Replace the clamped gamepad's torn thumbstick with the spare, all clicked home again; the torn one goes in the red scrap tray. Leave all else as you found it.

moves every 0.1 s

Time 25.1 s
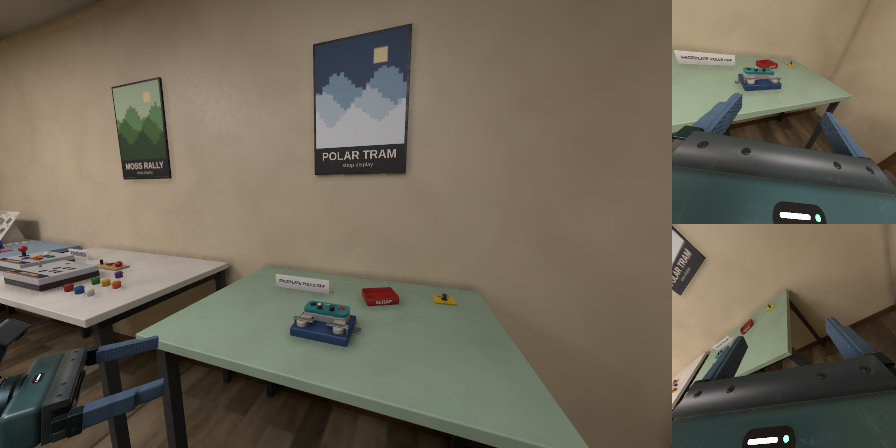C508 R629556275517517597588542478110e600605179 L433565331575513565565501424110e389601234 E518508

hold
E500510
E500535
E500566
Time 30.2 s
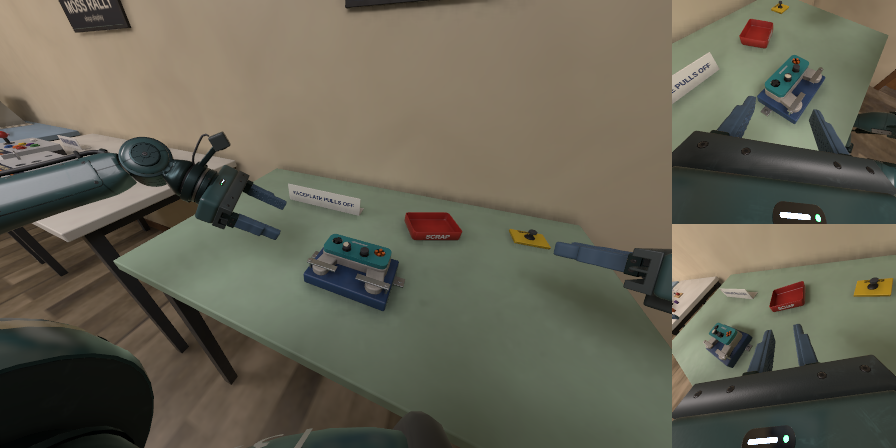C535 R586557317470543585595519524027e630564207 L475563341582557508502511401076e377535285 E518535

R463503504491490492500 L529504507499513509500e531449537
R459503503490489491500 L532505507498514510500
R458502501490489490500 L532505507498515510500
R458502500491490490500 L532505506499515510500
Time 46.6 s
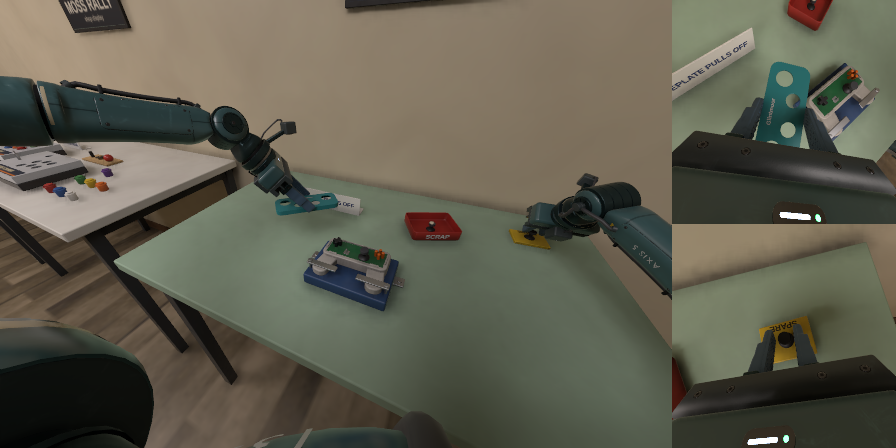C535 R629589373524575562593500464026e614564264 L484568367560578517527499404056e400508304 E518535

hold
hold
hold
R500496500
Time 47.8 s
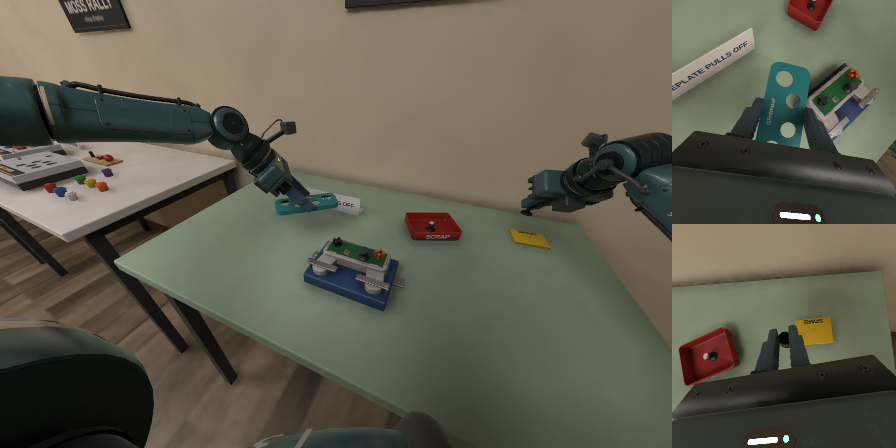C535 R612567369512575566598500483014e616557264 L484568367560578517527499404056e400508304 E518535

R449496490500490500500
R448500490499490501500
R448500490499490501500
R448500490500490500500
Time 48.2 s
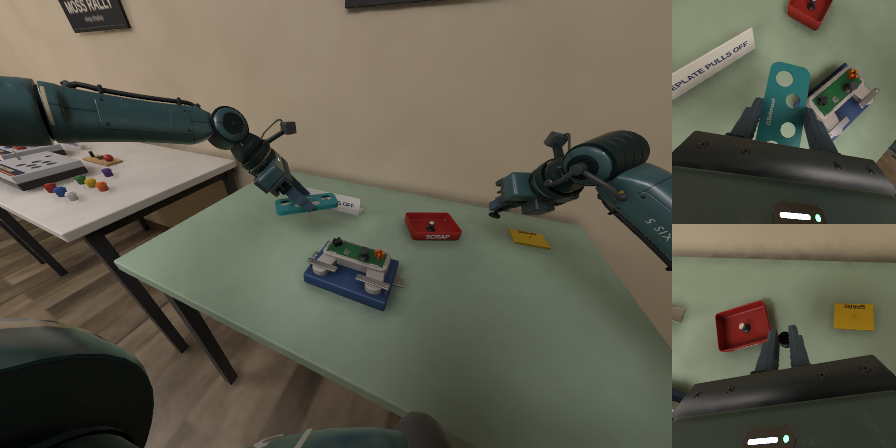C535 R589566364502575566600500498014e615559264 L484568367560578517527499404056e400508304 E518535

R448500489500490500500
R448500489500490501500
R448500489500490501500
R448500489499490500500
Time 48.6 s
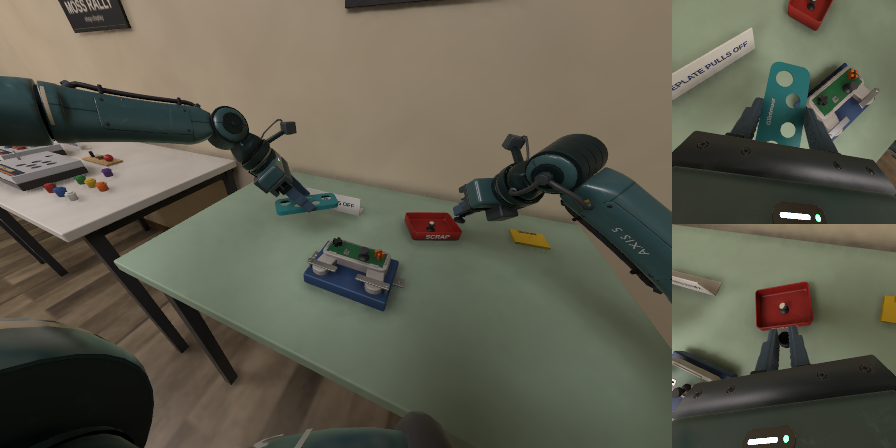C535 R566566359492575566599500513014e612561267 L484568367560578517527499404056e400508304 E518535

R448499489499490500500
R448499489500490501500
R448500489500490501500
R448500489500490500500
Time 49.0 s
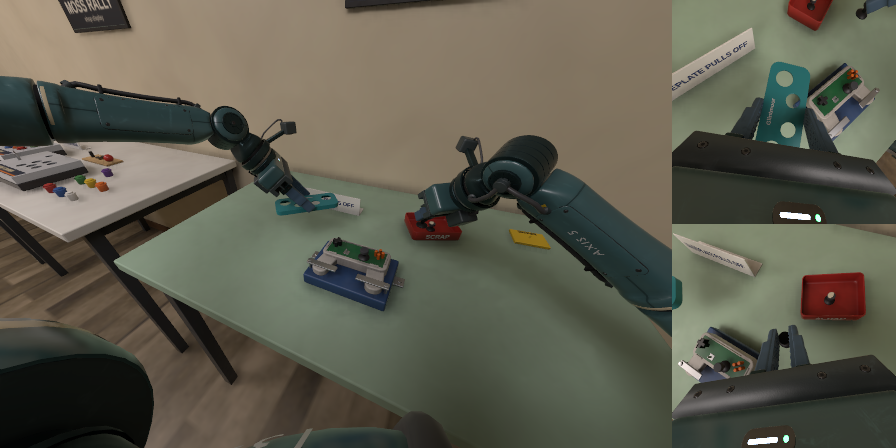C535 R546566354483575564597500526014e605562274 L484568367560578517527499404056e400508304 E518535

R449499489500490500500
R449499489500490501500
R449499489500490501500
R450501489500490500500e474503515
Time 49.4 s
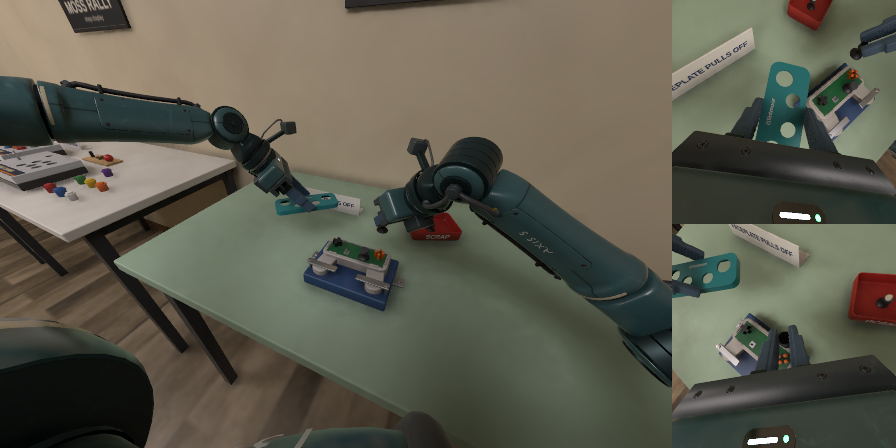C535 R520566349472575560591500542014e595562281 L484568367560578517527499404056e400508304 E518535

R454504489500491500500
R463510491500494500500
R473515494500496500500
R484515496
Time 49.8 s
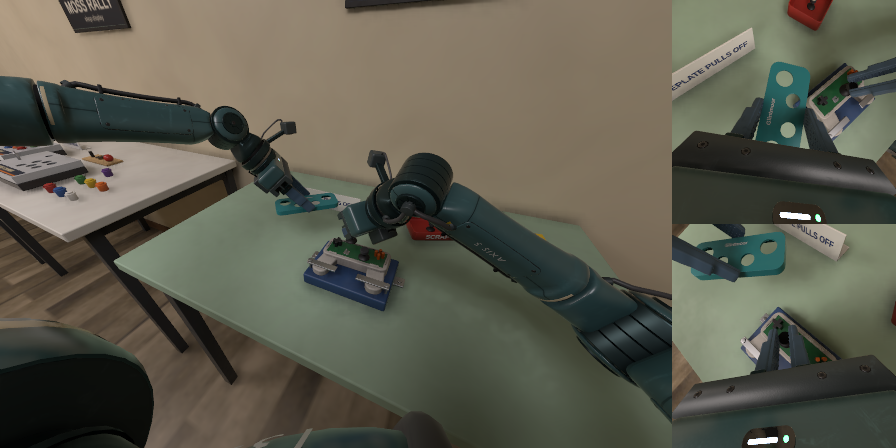C535 R506570345468575558587499549014e586564285 L484568367560578517527499404056e400508304 E518535

R492511498
R497505499
R500502500
hold
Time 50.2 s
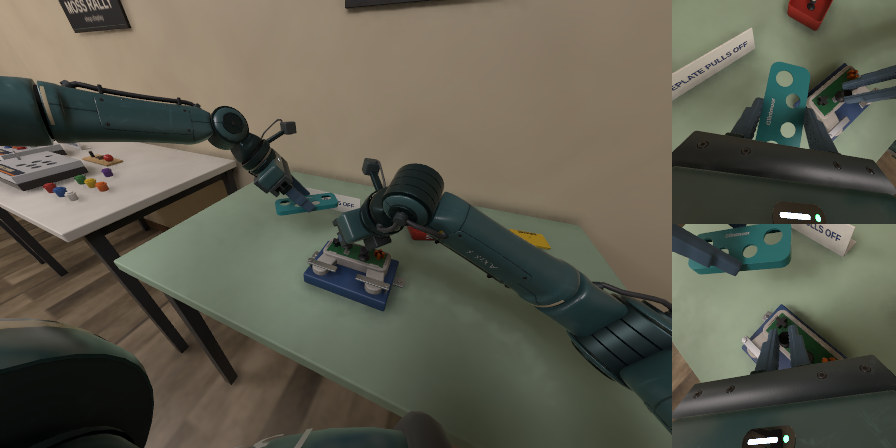C535 R504573345467575557587500550014e585566285 L484568367560578517527499404056e400508304 E518535

hold
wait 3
R500503500
R499506499
R499507499
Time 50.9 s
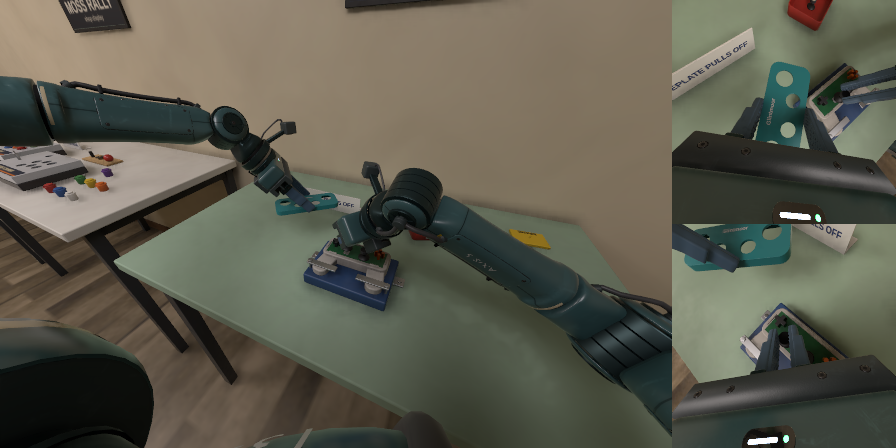C535 R504575345467575557587500550014e585566285 L484568367560578517527499404056e400508304 E518535

R500506500
R500506500
R501508500
R500510500
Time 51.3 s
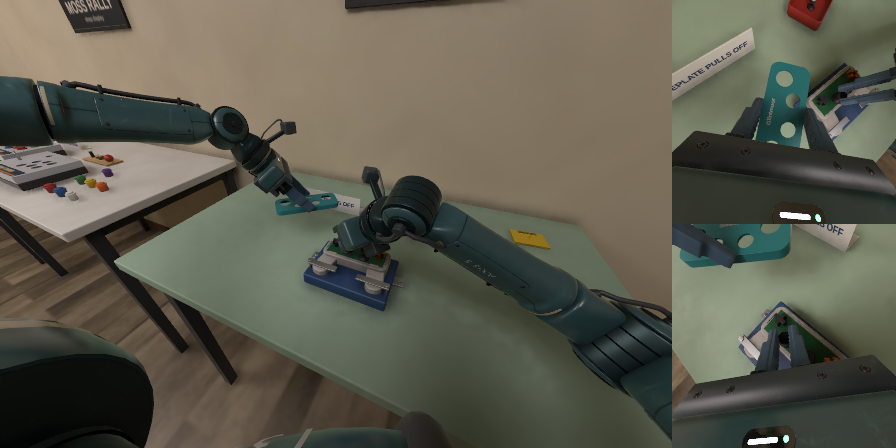C535 R504576345467574558587500550014e586568284 L484568367560578517527500404056e400508304 E518535

R500512500
R500515500
R500517500
R501514500 L500500501
